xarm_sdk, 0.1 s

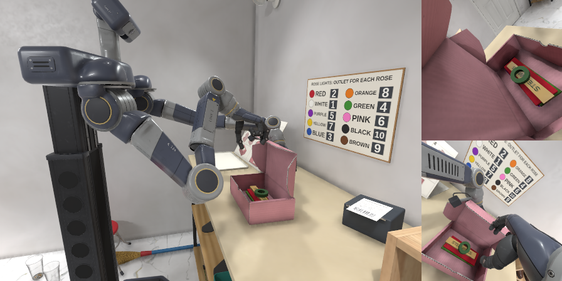R 500 -68 246, 17 1 -99, 98 8 17, 62, tips 15 7 124, 24 86 125, 6 82 124, -10 40 66, -21 39 60. L 637 -23 77, 8 -3 -100, 4 100 -3, 78, tips 15 0 124, 24 -93 126, 7 -94 125, -10 -40 66, -22 -39 60. Base. Camera 275 -779 414, 11 97 -21, 99 -11 -2
right.set_servo_cartesian([500.3, -68.5, 245.9, 170.3, 0.3, 94.8])
right.set_gripper_position(548)
right.move_thumb(14.7, 7.3, 124.3)
right.move_index(23.9, 86.2, 125.3)
right.move_middle(6.0, 82.2, 124.5)
right.move_ring(-9.9, 40.1, 65.9)
right.move_little(-21.1, 39.2, 59.8)
left.set_servo_cartesian([637.0, -23.3, 76.5, -178.3, 4.6, 177.6])
left.set_gripper_position(691)
left.move_thumb(14.5, -0.1, 124.0)
left.move_index(23.6, -93.0, 125.9)
left.move_middle(6.7, -93.5, 125.3)
left.move_ring(-10.2, -40.2, 66.2)
left.move_little(-21.6, -38.8, 59.8)
base.move(0.0, 0.0, 0.0)

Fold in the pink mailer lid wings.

right.set_servo_cartesian([524.3, -67.5, 240.9, 175.3, -0.1, 94.8])
right.set_gripper_position(573)
right.move_middle(6.0, 88.2, 125.5)
right.move_ring(-10.0, 40.0, 65.9)
right.move_little(-20.8, 39.3, 59.9)
left.set_servo_cartesian([635.8, -24.9, 76.1, -178.3, 4.8, 177.2])
left.move_thumb(14.6, -0.2, 124.0)
left.move_index(23.9, -93.3, 126.1)
left.move_middle(6.7, -93.7, 125.3)
left.move_ring(-10.3, -40.2, 65.3)
left.move_little(-21.3, -38.8, 59.8)
base.move(-0.1, 0.2, 0.0)
